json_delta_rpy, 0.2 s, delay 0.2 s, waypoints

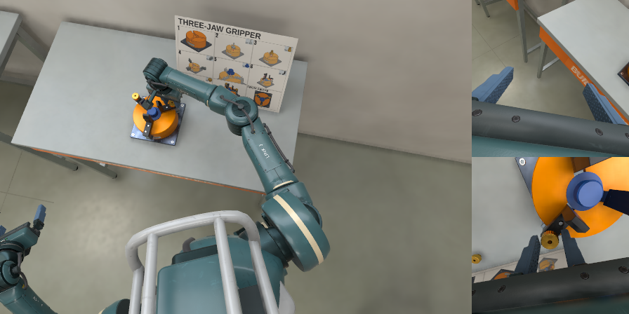R 627 -166 114, 0 0 -100, 79 61 0, 34. L 488 384 239, 74 -6 -67, -8 -100 0, 110. Base. Camera 108 -102 1079, 22 -14 -97, -56 -83 -1

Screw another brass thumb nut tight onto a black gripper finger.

{"right": {"position": {"x": 0.0, "y": -0.4, "z": 0.2}, "rotation": {"roll": 0.0, "pitch": 0.0, "yaw": 49.2}}, "left": {"position": {"x": 0.4, "y": -0.4, "z": 0.9}}, "base": {"forward": 0.0, "left": -0.2, "turn_left": 0.0}}
